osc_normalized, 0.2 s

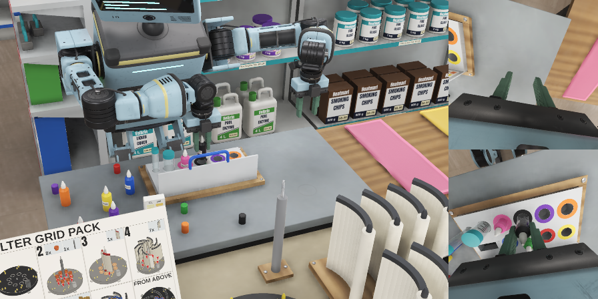R 388 78 92, 0 0 -100, -1 100 0, 26. L 412 429 169, 0 0 -100, 0 100 0, 45. Base. Camera 1914 -425 1142, -78 30 -55, 34 94 2

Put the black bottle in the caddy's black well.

[0.001, -0.002, -0.014, 0.000, 0.000, 0.000, 0.62, 0.000, 0.000, 0.000, 0.000, 0.000, 0.000, 0.19, 0.000, 0.000, 0.000]
